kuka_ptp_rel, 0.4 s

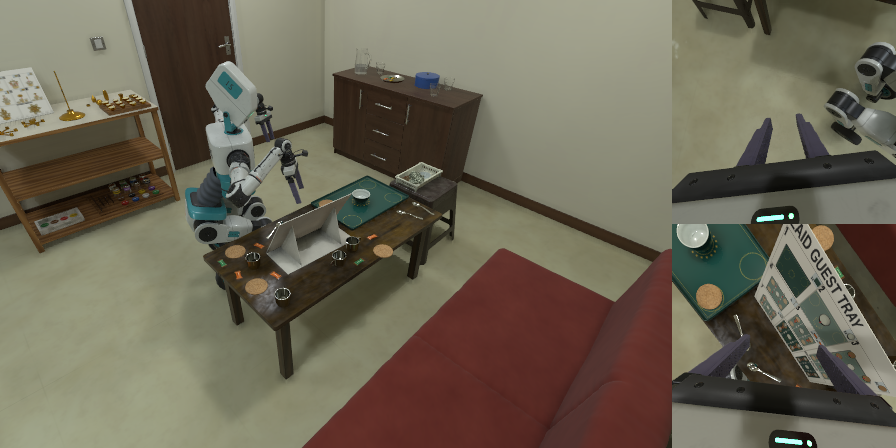R joints 85 106 -47 126 104 -109 47, 280 -462 269, 23 -9 -97, -40 -92 -1, 125. L joints 108 90 -82 129 108 -95 -3, 335 329 218, 18 -19 -96, -71 -71 0, 45. Torso joints 25. Base. Camera -177 -1978 1245, 32 74 -59, 92 -38 2

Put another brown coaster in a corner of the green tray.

R: PTP_REL {A1 -12.40, A2 22.36, A3 4.69, A4 -10.44, A5 8.88, A6 4.40, A7 -25.88}
